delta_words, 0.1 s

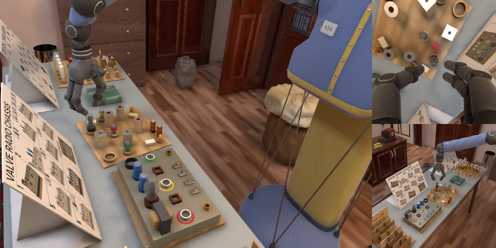R -300 526 876, 1 100 -1, -54 0 -84, 42, tips 0 -33 177, 15 32 178, -15 32 178. Base. Camera 651, 4 55 83, 100 -8 0

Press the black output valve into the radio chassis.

R left 1 down 5 away 2 tipaway 0 close 1t500501500i500499500m500499500 B500500500
